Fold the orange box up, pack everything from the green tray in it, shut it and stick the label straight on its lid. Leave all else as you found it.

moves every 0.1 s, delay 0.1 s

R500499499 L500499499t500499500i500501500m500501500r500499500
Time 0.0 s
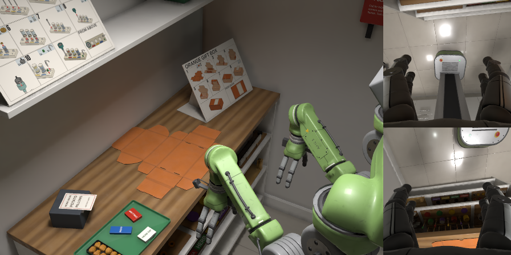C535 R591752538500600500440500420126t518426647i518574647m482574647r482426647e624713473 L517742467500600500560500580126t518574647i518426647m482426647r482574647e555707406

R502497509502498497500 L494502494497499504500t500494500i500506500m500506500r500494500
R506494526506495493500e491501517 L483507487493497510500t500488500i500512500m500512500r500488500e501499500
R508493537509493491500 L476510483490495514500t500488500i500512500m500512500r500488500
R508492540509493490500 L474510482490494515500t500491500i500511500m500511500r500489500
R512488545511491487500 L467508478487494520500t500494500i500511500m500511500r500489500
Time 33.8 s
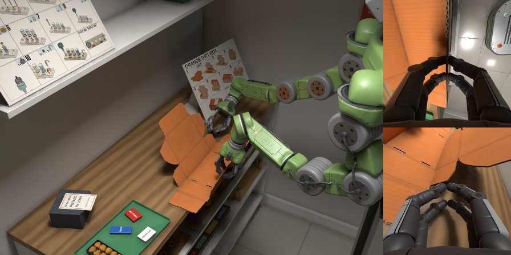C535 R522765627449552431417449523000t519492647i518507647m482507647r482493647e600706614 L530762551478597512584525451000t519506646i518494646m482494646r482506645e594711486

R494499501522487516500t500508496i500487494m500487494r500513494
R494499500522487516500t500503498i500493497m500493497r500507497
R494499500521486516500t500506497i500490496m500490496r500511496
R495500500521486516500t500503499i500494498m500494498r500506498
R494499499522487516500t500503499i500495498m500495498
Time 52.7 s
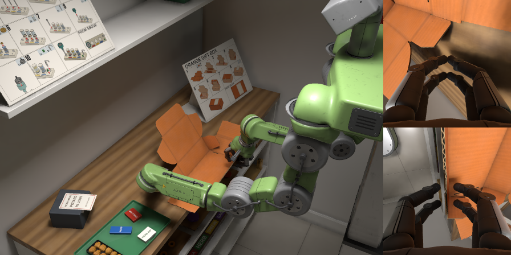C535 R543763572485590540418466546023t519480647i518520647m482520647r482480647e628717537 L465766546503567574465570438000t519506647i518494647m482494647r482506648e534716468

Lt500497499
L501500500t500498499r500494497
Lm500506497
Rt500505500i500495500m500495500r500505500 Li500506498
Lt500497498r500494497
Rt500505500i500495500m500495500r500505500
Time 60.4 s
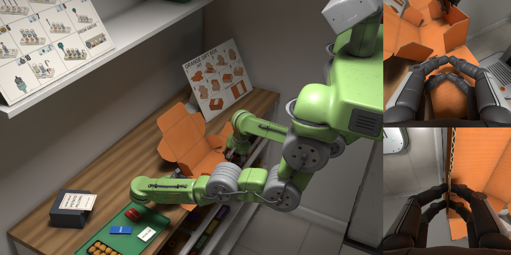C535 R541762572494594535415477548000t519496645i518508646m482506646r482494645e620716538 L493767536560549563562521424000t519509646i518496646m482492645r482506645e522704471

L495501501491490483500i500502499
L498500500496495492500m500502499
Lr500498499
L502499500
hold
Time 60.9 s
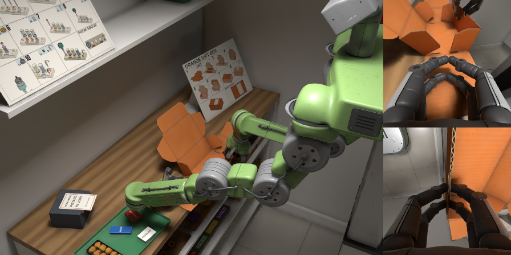C535 R541762572494594535415477548000t519496645i518508646m482506646r482494645e620716538 L491767536562544565573500431000t519509645i518496646m482492645r482506645e515701472

R502499500500499500500e500494500 L503500499500499500500m500502500
R502500502500497500500t499525483i500458467 L506500496500497500500
R502500502500496500500 L509500494500495501500m500503500r500498500e521509490
R503500502500495500500 L511499494500495501500t500498499m500503499e525514489
R503499502 L509498495500496500500r500497499e518510492
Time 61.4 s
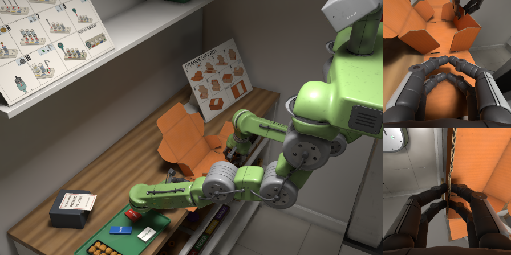C535 R541762573493594535413477544000t518495645i518508646m482506646r482494645e621714538 L493768535558544568576500435000t519509645i518496646m482492646r482506645e519702470

R502499501 Lt500497499i500503499
R501500500500499500500 Lm500503499
R500500500
Lr500497499
Lt500503501i500498501m500498501r500502501
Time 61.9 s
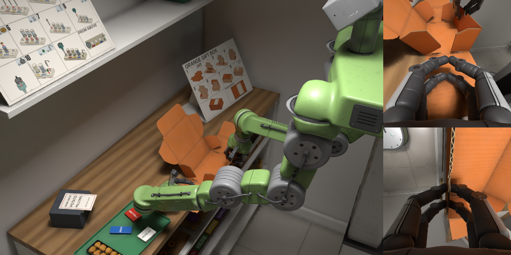C535 R542762574492594535412477541000t518495645i518507646m482506646r482494645e622714538 L494768534557544570578500437000t519509645i518495646m482493646r482506645e524705468

Lt500524506i500474506m500473506r500524506
Lt500561502i500434502m500441503r500564502
Lt500581486i500413487m500422491r500586487
L501499500t500566479i500429480m500436484r500572480
Lt500534482i500457478m500460482r500539482
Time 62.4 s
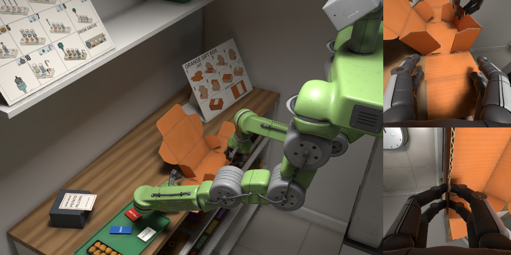C535 R542762574492594535412477541000t518495645i518507646m482506646r482494645e622714538 L494767534557544570578500437126t519577644i518426648m482430648r482573647e524705468

Lt500515488i500481486m500476484r500519486
Lm500487490r500508493
Ri500459467m500463472 Lt500504496
Lt500502498i500496497
L498500503500501501500t500488508i500504501m500505502r500495502
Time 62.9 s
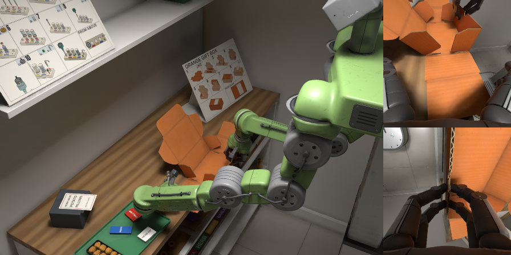C535 R542762574492594535412477541000t518495645i518507646m482506646r482494645e622714538 L495767534557544570578500437126t519602628i518399631m482398629r482602629e524705468

L492502512500505501500i500511505m500511506r500489506
L488504519500507500500t500493504i500508505m500508505r500492505
L489503523500507500500t500499501i500499499m500500499r500499500
L495502523500505500500t500499502i500502501m500503502r500496503
Re499499500 L505500523t500496502i500509505m500509505r500491505e502513512
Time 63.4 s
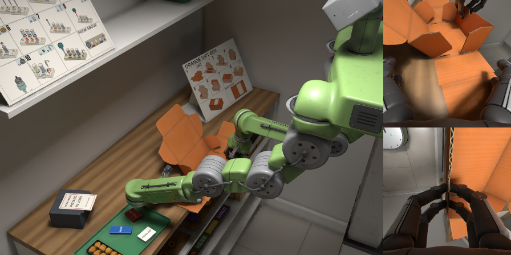C535 R541762574492593535412477541000t518495645i518507646m482506646r482494645e622714538 L490769542563544564571500430126t519592634i518405633m482406633r482594634e512701476

R502499499499501500500e498502500 L514499519t500484508i500528513m500528513r500472513e519523504
R502499499499502499500e494504501 L521500509t500499500i500501500m500502501r500499500e524520497
R501499500498503497500 L521498500t500503499i500495497e525517492
R499499499497504495500 L522500493500498500500r500513493
R498498499497505494500 L521501492500496500500r500506497
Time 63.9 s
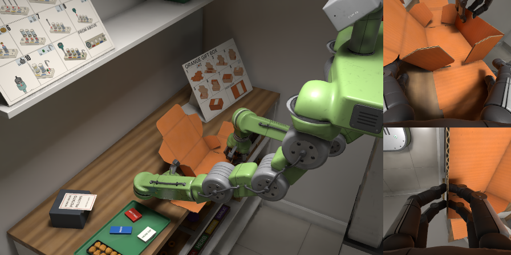C535 R542762574496594533413481545000t518495645i518507646m482506646r482494645e620714538 L498769548563544563571500429126t519588637i518413638m482414638r482587638e520709477

L520500495501493500500
L518499500501489500500
L518500506501483499500i500501501
L515499508501482499500
L508499504500490500500i500503502
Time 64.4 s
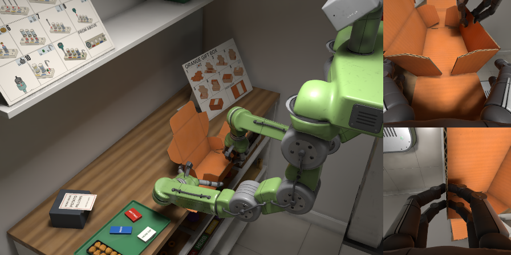C535 R541762573501595531413486548000t518494645i518506645m482506646r482494645e616712539 L507769549548544576584500446126t519590636i518408635m482411636r482590636e540719468

R500500500 L502500501500497500500
hold
Li500503502
Li500503502
Li500503502
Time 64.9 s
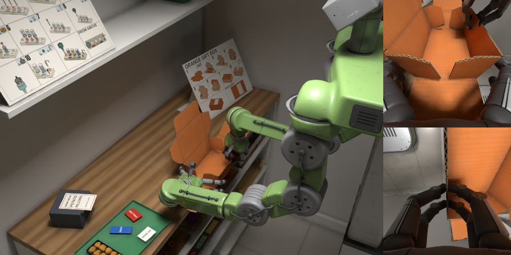C535 R541762573501595531413486548000t518494645i518506645m482506646r482494645e615713539 L507769550544544578587500451126t519590636i518409636m482411636r482590636e546721465

R502499499 L503499499
hold
hold
R500499499
hold
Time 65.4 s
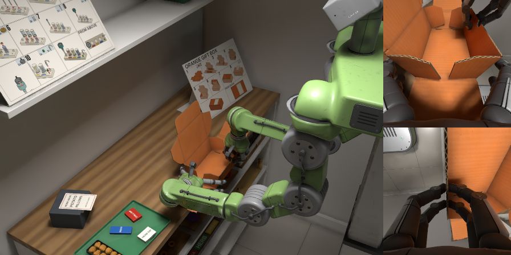C535 R542762573501595531413486548000t518494645i518506645m482506646r482494645e616712539 L508769549544544578587500451126t519590636i518410636m482411636r482590636e546721465

Lt500499501m500500501r500498501
R500500500499501499500 Lt500493505i500501500m500506504r500492505
R500499500499501498500 L501499499t500488508m500511508r500488508
R500499501498500497500 Lm500511507
R500499501498500497500 L500499498t500498500i500510505m500507503r500495502
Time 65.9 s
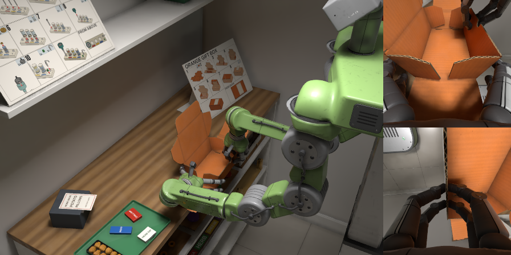C535 R541762573504595530413488549000t518494645i518506645m482506646r482494645e614712539 L508769549544544578587500451126t519582642i518410636m482417641r482582641e546721465

R499499501498501497500 Lt500491502i500525511m500520506r500481505
R500499501498501497500 Lt500479505i500543513m500538507r500463507
R500499501499501497500t501527483i500461469r500536474 L501499499t500474506i500547510m500543505r500458505
R500499500499501498500 L501499498t500482505i500530507m500532505r500469505
R500499499499500499500 L501499499t500481506i500523507m500526506r500472507
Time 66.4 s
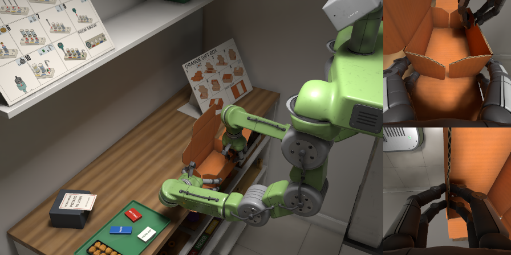C535 R541762574510596527413495549000t518494645i518506645m482506646r482494645e610711540 L508769549544544578587501451122t519570646i518432646m482437647r482567646e546721465

L501499500t500490504i500511505m500509504r500486505
Lt499497502i500502502m500499501r500496503
Lt499500501i500501501m500497500r500499501
Rt500523486i500465474m500466476r500532479 Lt499501500i500499500m500494499r500502500
Rt500510495i500483491m500484492r500515493 Lt500501500i500499500m500494499r500503500
R499498498t500499500i500500501m500500501r500501500 Lt500501499m500494498r500504499
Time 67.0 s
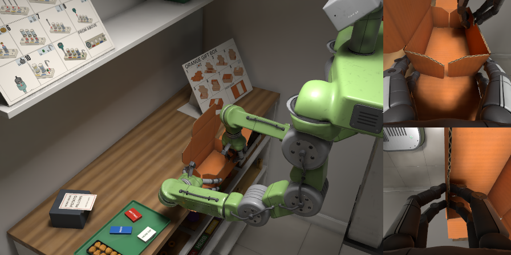C535 R541762574511596526413496549000t519494645i518507646m482506646r482494645e609710541 L507769548544545578587500450126t518571648i518427647m482435649r482568648e546721465

Rt500499500i500501500m500501500r500499500 Lt500502499m500495498r500504498
R500496498t500498500i500501500m500502500r500499500 Lt500502499i500501501m500494498r500504499
R500486496t500498500i500501499m500502499r500499499 Lt500505498i500498499m500490496r500506497
R498474494t500496499i500504499m500505499r500497499 Li500498499m500493497r500505498
R491470499500498500500t500489500i500510500m500511500r500489500 Lm500496498
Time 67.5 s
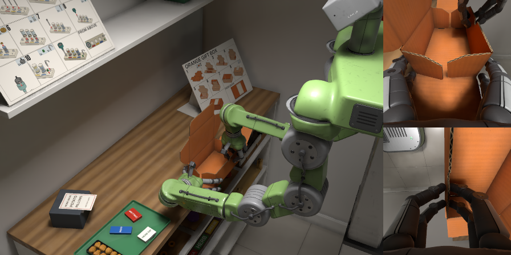C535 R540759573510596526413496549002t519491646i518509646m482509646r482491646e609709540 L507769549544544578587500451126t518574646i518423646m482426647r482574647e546721465

R483472509501494500500t500487500i500513500m500513500r500486500 Li500500499
R475475523502488501500t500488501i500511501m500510501r500489501
R470477536502481502500t500495501e472504512 Le499499500
R474480544500476503500
R483482546498472505500t500501500 Li500501501
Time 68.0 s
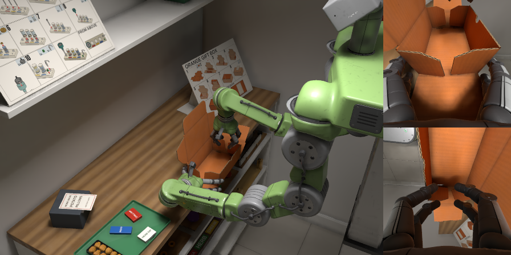C535 R530745581504596529406494533030t519476647i518522646m482522646r482478646e599706544 L508769548544544578587500451126t518578644i518421644m482422645r482577645e546721465

R496486543495470506500m500501500
R507491537492471507500 Li500502501
R516496533491472508500
R520499529490472508500 Li500503502
R523501526488473508500
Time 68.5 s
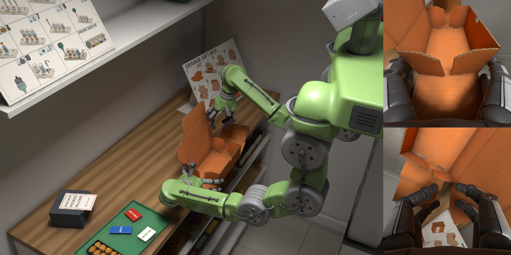C535 R527739603481597513403484483030t519477647i518523647m482523647r482477646e597708553 L508769549544544578587500451126t518578644i518421644m482422645r482577645e546721465

R525502525487474509500 Lt501498501i500503502
R526502524487474510500 Li500504502
R525503522487474510500
R525503520487475511500
R524503519486475512500 Li500504501
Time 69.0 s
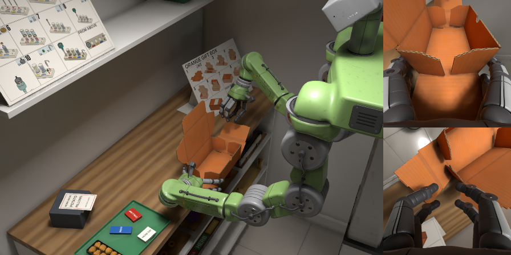C535 R539740616467591477426459446030t519477647i518523647m482523647r482477646e600703567 L508769549544544578587500451126t519578645i518422645m482422645r482577645e546721465

R523503519486476512500e498468543 Le499501501
R522503517487477512500e496465546 Lt500498501e499502501
R515501510491484508500 Li500503501
R506500503497494503500 Lt499497501
hold
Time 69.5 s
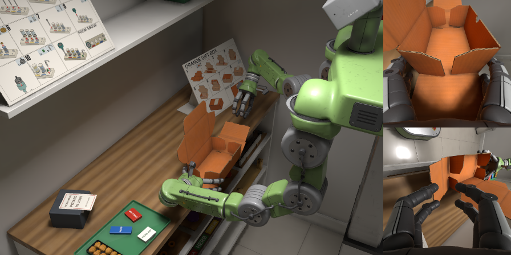C535 R551742625466574442463433436030t519477647i518523647m482523647r482477646e599689589 L508769549544544578587500451126t519578645i518423645m482422645r482577645e546721465

hold
hold
Lt500498500
R500500499
R499500499
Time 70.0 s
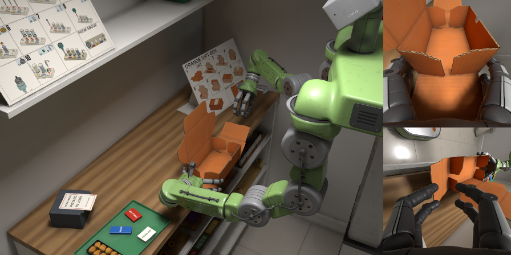C535 R551741624466574442463433436030t519477647i518523647m482523647r482477646e599689589 L508769549544544578587500451126t518577645i518423645m482422645r482577645e546721465

hold
hold
hold
Lt500498502i500503503
Lt501497503i500506504
hold
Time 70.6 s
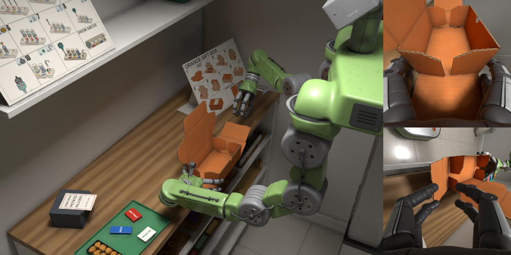C535 R550742624467574442463433436030t519477647i518523647m482523647r482477646e599689589 L508769549544544578587500451126t518577644i518422645m482422645r482577645e546721465

Li500511505
Li500511504
Li500507502
Li500500499
hold
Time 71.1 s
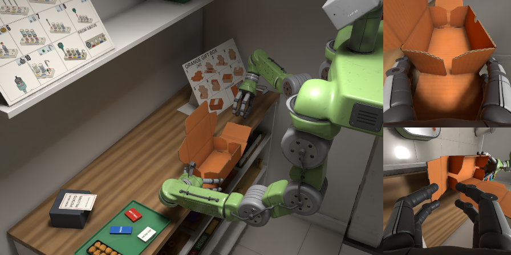C535 R550742625467574442463433436030t519477647i518523647m482523647r482477646e599689589 L508769549544544578587500451126t519577646i518427648m482422645r482578644e546721465

hold
hold
hold
hold
L499499499i500503501
Li500504501
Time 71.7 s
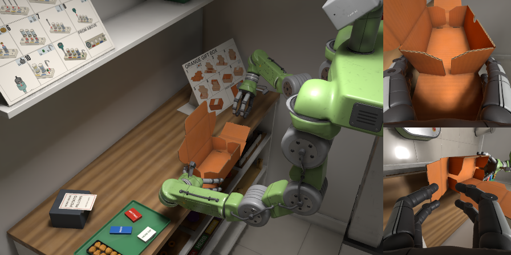C535 R550742625467574442463433436030t519477647i518523647m482523647r482477646e599689589 L508769549544544578587500451126t519576646i518424646m482422645r482578645e546721465

hold
hold
R506513511500499500500 Le498496501
R512528523499498501500
R513536526498498501500
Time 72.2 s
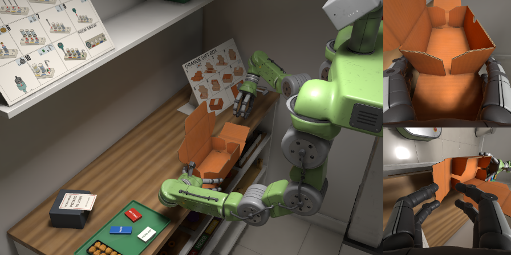C535 R552746628467574441464433436030t519477647i518523647m482523647r482477646e599690591 L507769549544544578587500451126t519576646i518425646m482422645r482578645e546721465

R511538522498499501500
R506538510498500502500
R500534497497500503500
R494522486496500503500
R490507479496501503500 L500499497
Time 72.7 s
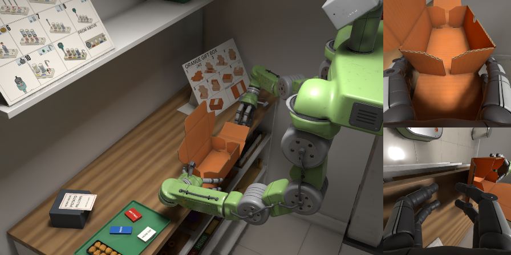C535 R554765634466568435468426440030t519477647i518523647m482523647r482477646e598697604 L507769549544544578587500451126t519576646i518425646m482422645r482578645e546720465

R489493476496501503500
R489482476495500503500
R489477478494500503500
R490479479494500503500
R494487486
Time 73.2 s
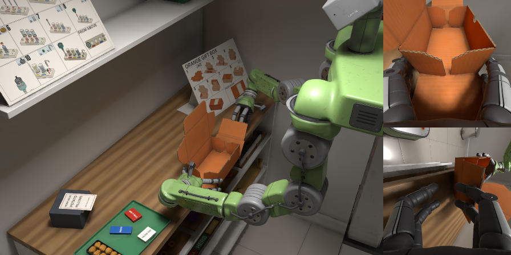C535 R548759622462560430471420448030t519477647i518523647m482523647r482477646e597699597 L507769549544544578587500451126t519576646i518425645m482422645r482578645e546720465

hold
R501498499499500501500
R501498499
hold
hold
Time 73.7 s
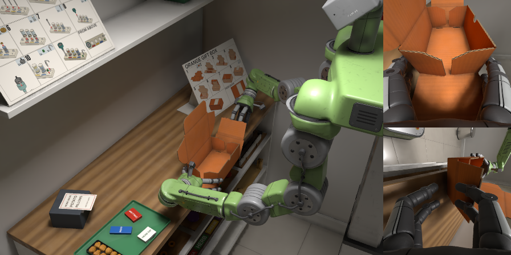C535 R547756620461557428473418450030t519477647i518523647m482523647r482477646e597697596 L507769549544544578587500451126t519576646i518425645m482422645r482578645e546720465

hold
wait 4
R494495486t500495500i500506500m500506500r500494500
R488491474t500489500i500511500m500511500r500489500
R485490469501500499500t500489500i500511500m500513500r500489500
R484491469502499499500m500512500r500492500
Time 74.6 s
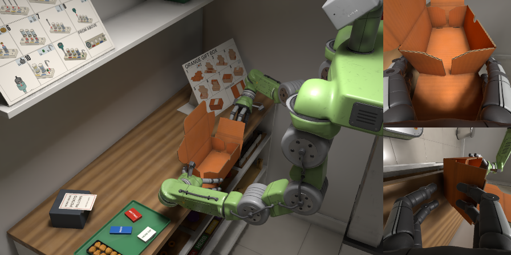C535 R545755615461557428472418450039t519472647i518527647m482527647r482473647e597698591 L507769549544544578587500451126t519576646i518425645m482422645r482578645e546720465

R485494470503499499500m500509500
R486496472504500498500
R487499474506500497500i500501500
R488502476508500496500m500503500
R489506478512500493500m500502500
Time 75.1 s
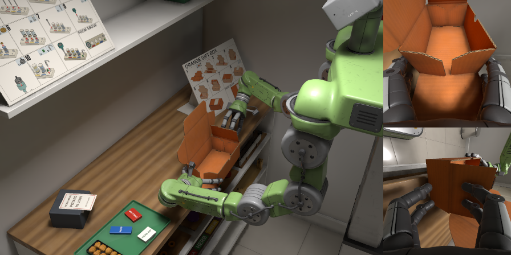C535 R537753600464565433469424443053t519465647i518534647m482537646r482465647e597701576 L507769548544544578587500451126t519576646i518424645m482422645r482578645e546720465

R491509481516500491500 Li500501501
R494509487517500491500i500503501m500497500 Li500503503
R497508493514500492500i500504501 Li500507504
R499505497508500495500m500496500
R500502499503500499500 Li500512505
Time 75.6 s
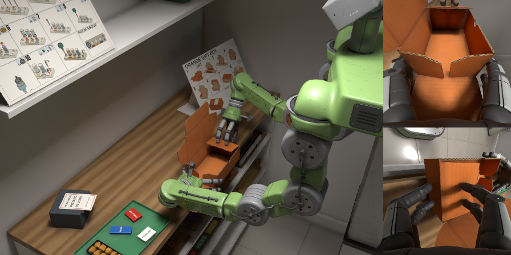C535 R533757593475584452460446426053t519465647i518535647m482537647r482465647e598706563 L507769548544544578587500451126t519576646i518422645m482422645r482578645e546720465

Li500512504
hold
hold
R501503499505500497500t500503500i500498500m500497500r500503500
R501506499509500495500t500505500i500491500m500492500r500505500
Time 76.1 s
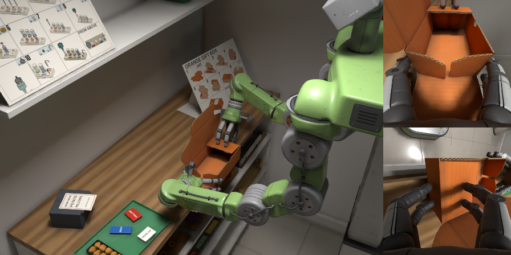C535 R533758593475586454460448425055t519465647i518536647m482536647r482465647e598707562 L507769549544544579587501451126t519576646i518429648m482422645r482578645e546720465

R501508498510500494500t500505500i500488500m500489500
R501508499510500495500t500505500i500500499m500501500r500505500
R500508500510500495500t500505500r500505500
R501509500510500495500t500504500r500505500
R501509499510500495500t500503499i500491499m500491499r500505499
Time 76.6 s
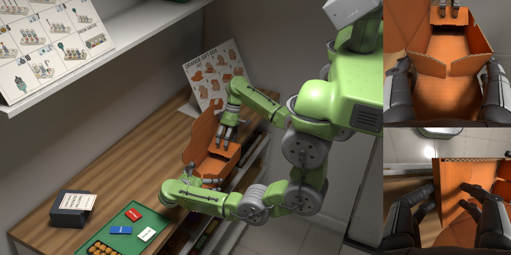C535 R533762593484594470455466417045t519472647i518533646m482533647r482471647e598710558 L507769548544544578587501451126t519576646i518430648m482422645r482578645e546720465

R500508499509500495500t500504498i500486498m500486498r500507498
R501505499m500486498
R501502500502500499500t500504499i500490499m500490498r500505499
R501500500i500493499m500493499r500504499
Rt500503500i500493499m500494499r500504499
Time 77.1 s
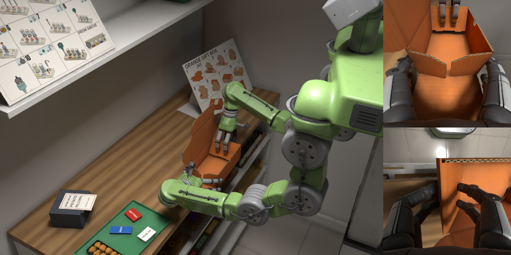C535 R533765594490598481454479414031t519478645i518525645m482524645r482478645e598712556 L507769548544544578587500451126t519576646i518431649m482422645r482578645e546720465

Rt500503500i500493499m500493499r500505499
Rt500505499i500490498m500491498r500509498
R501499500502500499500t500507499i500489498m500490498r500511498
R502499501504500498500t500508498i500489497m500490497r500512497
R502500502504500498500t500508498i500489497m500490497r500512497
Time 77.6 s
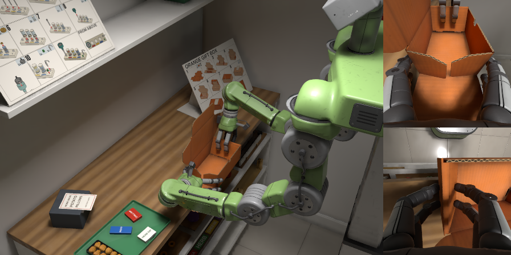C535 R533765594491598483453481414022t519481645i518519645m482518645r482481645e598712555 L507769549544544578587500451126t519576646i518431649m482422645r482578645e546720465

R502500502504500498500t500509497i500488496m500489496r500513496
R502499502505500497500i500487495m500487495r500514495
R503499502505500497500t500509497i500485495m500486495r500514495
R502500501505500498500t500509496i500484494m500485494r500515494
R501500500505500497500t500511496i500483494m500484494r500517493
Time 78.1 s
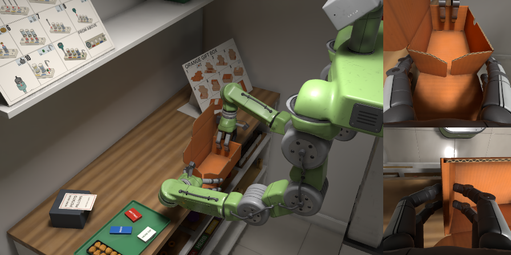C535 R534765595495599491453490412016t519485645i518517645m482516644r482484645e598712554 L507769549544544578587500451126t519576646i518432649m482422645r482578645e546720465

R500499499506500497500t500512495i500483493m500483494r500519492 Li500489495
R500498499506500497500t500513494i500482492m500482493r500520491 Li500487494
Rt500514494i500481492m500482493r500521490 Li500486494
Rt500515493i500481492m500482492r500523489 Li500495498
Rt500516493i500480492m500481492r500525488 Li500502501
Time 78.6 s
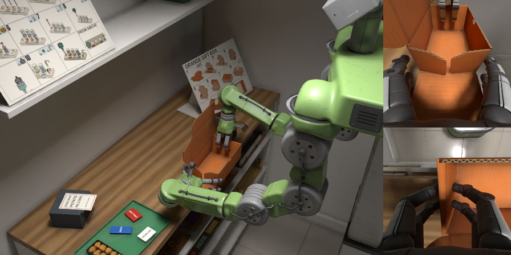C535 R534765596500600500452500412015t519484645i518515644m482515644r482484645e597713553 L507769548544544578587500451126t519575647i518421645m482422645r482578645e546720465

Rt500517492i500479491m500480491r500526487 Li500505502
Rt500518491i500478490m500479490r500527486
Rt500519491i500477490m500477490r500528486 Li500503501
R501500499t500520490i500475488m500476489r500529484
R501500500
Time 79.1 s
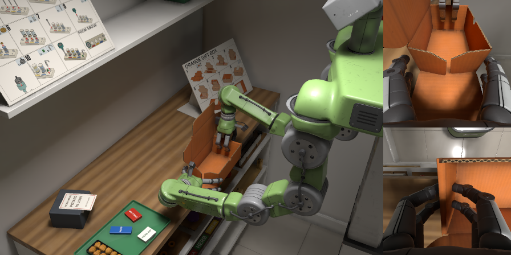C535 R534765596500600499452499412015t519484645i518515644m482514644r482484645e597713553 L507769548544544578587500451126t519575647i518424646m482422645r482578645e546720465

R501500500t500521489i500473487m500475488r500531483
Rt500522488m500474487r500532481
Ri500472486m500473487r500533481
R501500499t500522488r500533480
hold
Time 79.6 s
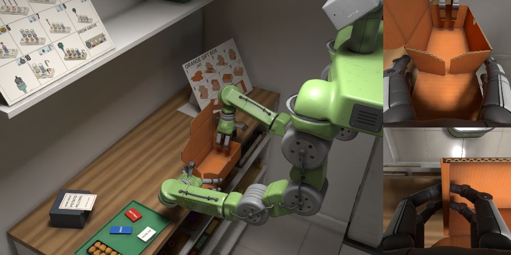C535 R534765596500600499452499412003t519490643i518509642m482508642r482489643e597713553 L507769548544544578587500451126t519575647i518425646m482422645r482578645e546720465

Rt500519489i500476487m500478488r500530481 Lt499506496i500495498m500498499r500502499
Rt500520489i500475487m500477488r500531480 L501499499t499508494i500494497m500497498r500503498
Rt500520488i500474486m500475487r500532479 L500498497m500497498
L497495493t500502498
L494491488
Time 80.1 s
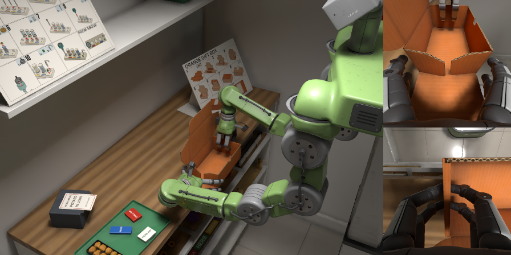C535 R534766596500600500452500412003t519490643i518509642m482509642r482490643e597713553 L507768548544544578587500451126t518582642i518420644m482420643r482580643e546720465

L491487481t500499501
L490486480
L495492488
hold
L501500500
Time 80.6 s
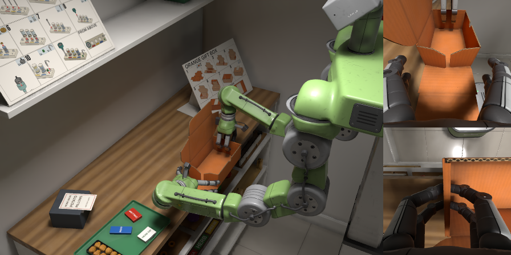C535 R534766596500600500452500412003t519490643i518509642m482508642r482489643e597713553 L503763541544544578587500451126t518581642i518419643m482419643r482581643e545719462

hold
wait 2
Rt500521487r500532478
L502499500
hold
L501500500
